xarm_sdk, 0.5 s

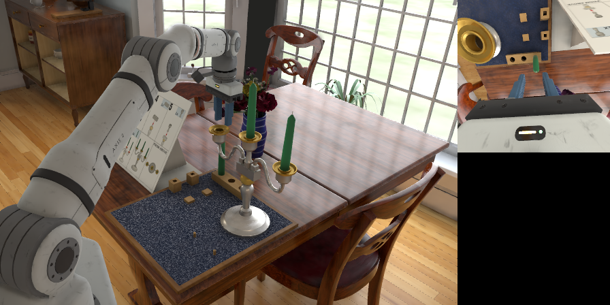R 589 505 229, 0 0 -100, -27 96 0, 36. Base. Camera 109 -573 787, 37 79 -49, 91 -41 3
arm.set_servo_cartesian([588.7, 505.0, 229.3, -179.9, 0.0, -164.6])
arm.set_gripper_position(278)
base.move(0.0, 0.0, 0.0)

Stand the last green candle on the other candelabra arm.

arm.set_servo_cartesian([589.3, 511.7, 217.1, -180.1, 0.3, -164.6])
